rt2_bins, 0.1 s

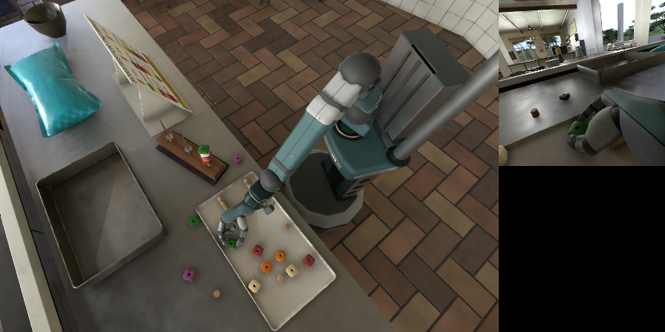R 617 340 17, 24 75 -62, 95 -31 0, 15, tips 16 26 124, 16 69 125, 6 44 73. Camera 583 477 810, -9 -43 -90, -97 23 -1

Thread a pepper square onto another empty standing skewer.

0 128 128 128 128 128 128 254 128 125 129 127 130 129 128 128 127
